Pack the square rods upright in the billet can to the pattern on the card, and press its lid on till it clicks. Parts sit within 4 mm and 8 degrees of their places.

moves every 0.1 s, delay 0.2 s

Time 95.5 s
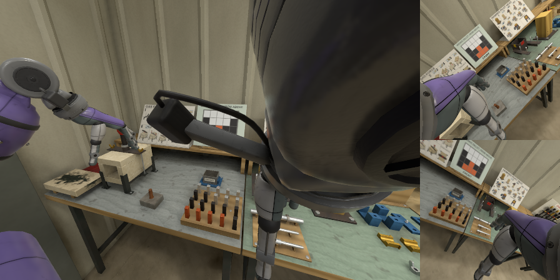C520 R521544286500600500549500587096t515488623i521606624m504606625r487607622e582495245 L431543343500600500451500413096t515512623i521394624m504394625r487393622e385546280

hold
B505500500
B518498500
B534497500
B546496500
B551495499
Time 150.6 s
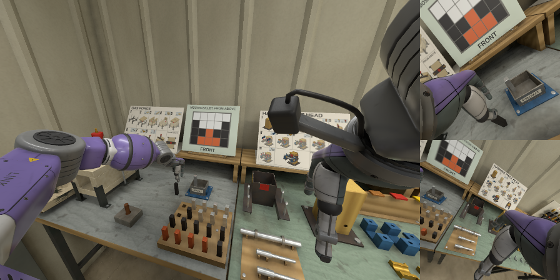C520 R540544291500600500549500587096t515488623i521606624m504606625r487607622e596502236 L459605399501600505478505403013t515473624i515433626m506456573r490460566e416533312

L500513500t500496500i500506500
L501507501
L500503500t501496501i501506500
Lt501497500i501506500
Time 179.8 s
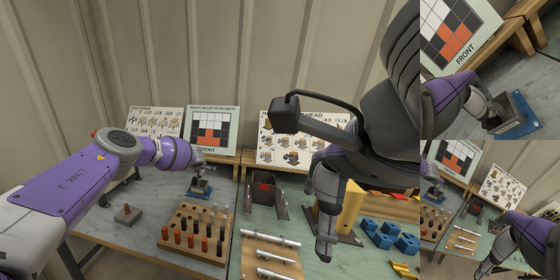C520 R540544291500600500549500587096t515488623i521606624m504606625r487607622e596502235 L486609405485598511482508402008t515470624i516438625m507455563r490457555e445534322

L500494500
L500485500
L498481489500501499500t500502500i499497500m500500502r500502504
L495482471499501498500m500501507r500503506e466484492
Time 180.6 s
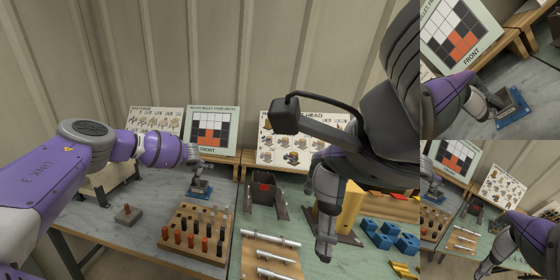C520 R540544291500600500549500587096t515488623i521606624m504606625r487607622e596502236 L483602389489599510480508402012t515472624i515434625m507456568r490460563e429527317

L490501443497501497500
L490501443497501497500m500500502
L490501442497501496500m499499502
L490502443498502496500
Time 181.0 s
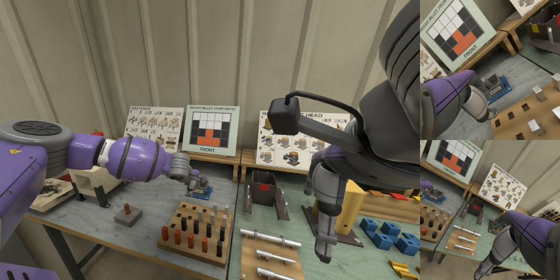C520 R540544291500600500549500587096t515488623i521606624m504606625r487607622e596502236 L480602366494600508479506402011t515472624i515434625m507458572r490460566e413527309

L491506453498502497500
L494513467497501497500m500499501
L497517482
L499518493t500501501
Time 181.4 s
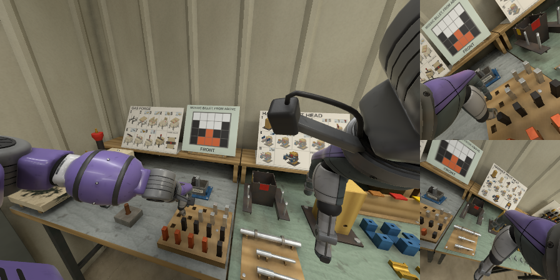C520 R540544291500600500549500587096t515488623i521606624m504606625r487607622e596502236 L477604347500600505478505403012t515472624i515434625m506457574r490460566e402532302

L499516498t500497501i500505500e500507502
L500509500t500496500e500506502
L500504500t500494500i500505500e499503500
L500501500500500499500t500494500i500505500e499499499
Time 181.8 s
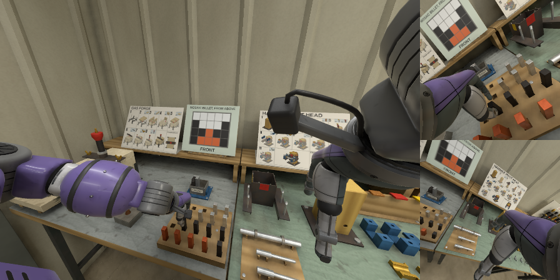C520 R540543290500600500549500587096t515488623i521606624m504606625r487607622e596502235 L476610345500600504478504403009t515470625i515437626m506457574r490460566e402534302

Li500505500
Lt500499500i500502500
L500500500t501489496i502512496m500500498r500500499
L500494500t503478491i504522490m500500497r500500497
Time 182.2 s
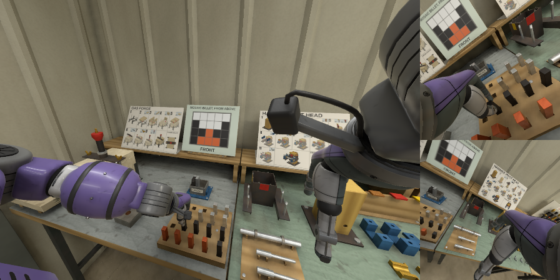C520 R540544291500600500549500587096t515488623i521606624m504606625r487607622e596502236 L476610345501600504478504403004t515467625i515440626m506457574r490460566e402534302

L500485500t503472488i505527487m500500497
L500473500m500500497r500500497
L500463501t503472488i505526487m500500497r500500497
L502460507501500501500t504472488m500500497
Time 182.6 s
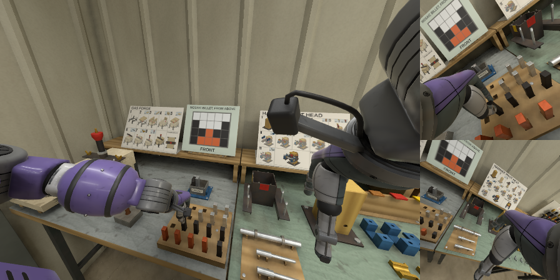C520 R540544291500600500549500587096t515488623i521606624m504606625r487607622e596502235 L476604345501600504478504403001t515465624i516442625m506456571r490460563e400533300

L504461518502500502500m500500497r500500497
L506473532502500502500
L508487543502499502500m500500497r500499497
L510497549503499503500
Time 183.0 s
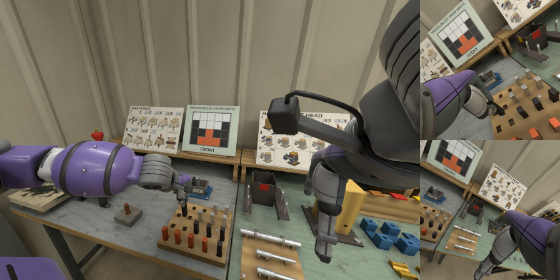C520 R540544291500600500549500587096t515488623i521606624m504606625r487607622e596502236 L477590352499600506478506403001t514465624i517442625m506456567r490460559e401528301

L510500550503499503500t505472488m500500497r500499498e529491520
L510500550503499502500
L509500551503499502500
L509500550504499502500m500499498r500499499
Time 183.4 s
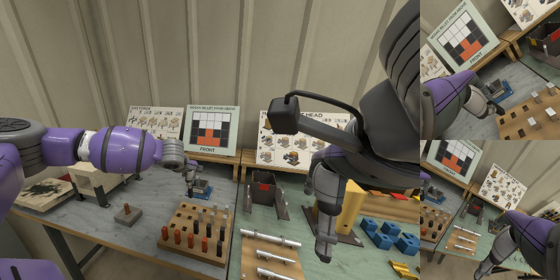C520 R540543290500600500549500587096t515488623i521606624m504606625r487607622e596502236 L481589372496599509479508403001t515465624i517442625m506456564r490459557e413523309

L509501550504499502500
L508502542504499502500
L506503530504500502500
L503503517503500502500
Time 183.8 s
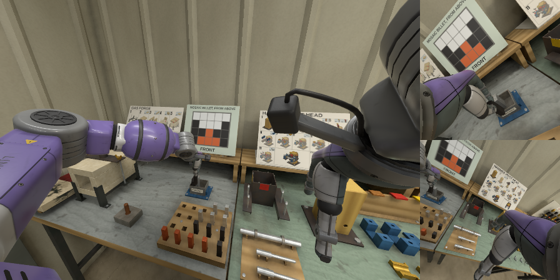C520 R540543290500600500549500587096t515488623i521606624m504606625r487607622e596502235 L485589392492599513480512403002t515465624i517442625m506455563r490458556e427522315

L501502507
hold
hold
L500503500
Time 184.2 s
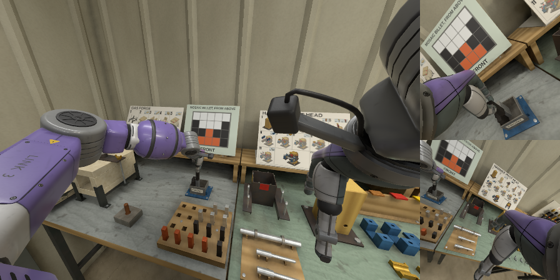C520 R540543291500600500549500587096t515488623i521606624m504606625r487607622e596502235 L486589397491598516480514403002t515465624i517442625m506455562r490458556e431523317

L499515501501498500500
L499528501502496500500
L498534501
L497533501
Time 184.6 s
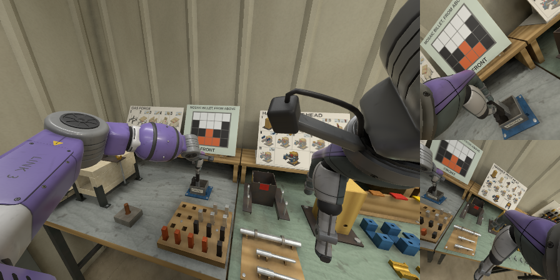C520 R540543291500600500549500587096t515488623i521606624m504606625r487607622e596502236 L485595397490598517482515403002t515465624i517442625m506455562r490458556e432525318

L493526501501500501500
L491519501501500502500
L499511500502499505500
L509506500501499509500
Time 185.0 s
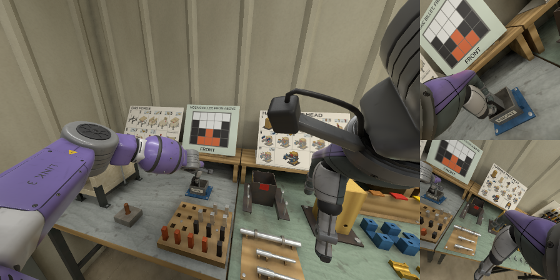C520 R540543290500600500549500587096t515488623i521606624m504606625r487607622e596502235 L483607398489598518483516403002t515465624i517442625m506455562r490458556e434530319

L512503506498499507500t505472488i504526488r500499500
L507502513494500503500t504478492i503520492
L500502511494500498500t501492498i500507498r499500500
L497501505496500496500t500501500i499500500r500501500
